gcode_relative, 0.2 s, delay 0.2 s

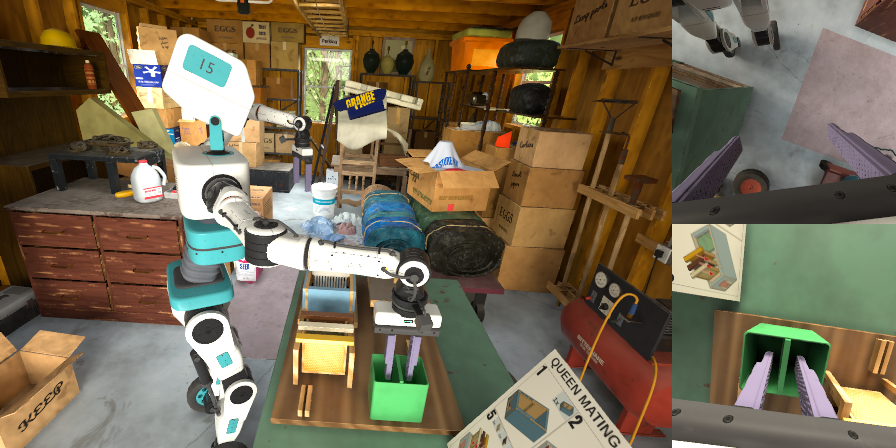R 305 -744 113, 0 -1 -100, -88 47 0, 34. L 439 199 267, 0 0 -100, 0 100 0, 128. Base. Camera -101 -1201 689, 42 83 -37, 90 -44 5

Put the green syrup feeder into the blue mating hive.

T1 G91 G1 X0.0 Y0.0 Z0.0 A0.0 B0.0 C0.0 S0.0
